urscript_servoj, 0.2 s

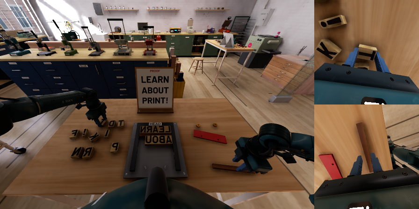R joints 57 87 -81 132 -108 73 -36, 289 -342 53, 0 0 -100, -99 12 0, 27. L joints 84 44 -107 66 -85 69 -78, 551 346 22, 0 0 -100, 98 -18 0, 48. Torso joints 474. Base. Head 0 40. Camera 114 0 532, 77 0 -64, 0 -100 0
servoj([0.9986, 1.5235, -1.4201, 2.3032, -1.8848, 1.2799, -0.6270]) # right
rq_move(193) # right
servoj([1.4619, 0.7689, -1.8694, 1.1540, -1.4903, 1.2011, -1.3674]) # left
rq_move(143) # left
set_torso([0.474])
set_base([0.000, 0.000, 0.0000])
set_head([0.0004, 0.6996])

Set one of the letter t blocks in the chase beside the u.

servoj([1.4863, 0.7820, -1.8645, 1.1770, -1.4900, 1.2251, -1.3590]) # left
rq_move(157) # left
set_base([0.000, 0.000, 0.0001])
